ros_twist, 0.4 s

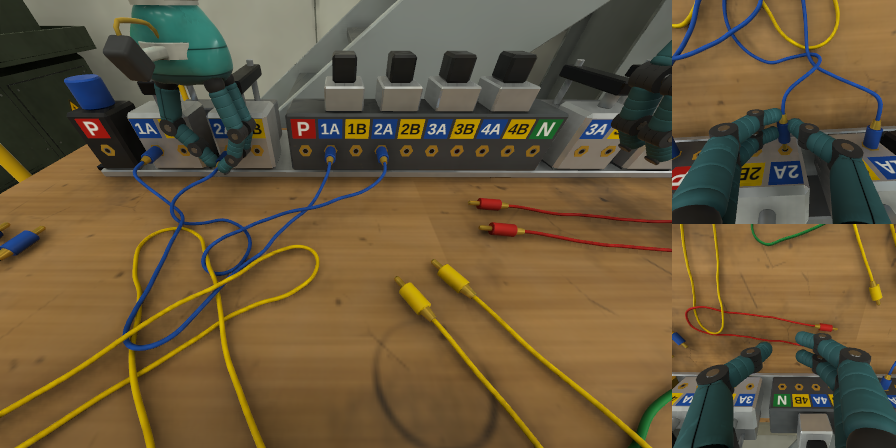R 381 -277 122, -1 0 -100, -6 100 0, 25, tips 0 -22 146, 12 21 146, -12 21 147. L 477 152 53, -1 1 -100, 11 99 1, 6, tips 0 12 144, 12 -10 146, -12 -12 146. Base. Head 0 43. Camera 191 0 203, 73 0 -68, 0 -100 0

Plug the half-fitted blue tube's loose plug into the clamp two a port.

right_twist: {linear: {x: 0.000, y: 0.000, z: 0.000}, angular: {x: 0.00, y: 0.00, z: 0.00}}
right_gripper: {position: 0.025}
right_thumb: {thumb_x: 0.000, thumb_y: 0.000, thumb_z: 0.000}
right_index: {index_x: 0.000, index_y: 0.000, index_z: 0.000}
right_middle: {middle_x: 0.000, middle_y: 0.000, middle_z: 0.000}
left_twist: {linear: {x: 0.026, y: 0.000, z: 0.001}, angular: {x: 0.00, y: 0.00, z: 0.00}}
left_gripper: {position: 0.000}
left_thumb: {thumb_x: 0.000, thumb_y: 0.000, thumb_z: 0.000}
left_index: {index_x: 0.000, index_y: 0.000, index_z: 0.000}
left_middle: {middle_x: 0.000, middle_y: 0.000, middle_z: 0.000}
cmd_vel: {linear: {x: 0.000, y: 0.000}, angular: {z: 0.000}}
head: {pan: 0.00, tilt: 0.00}
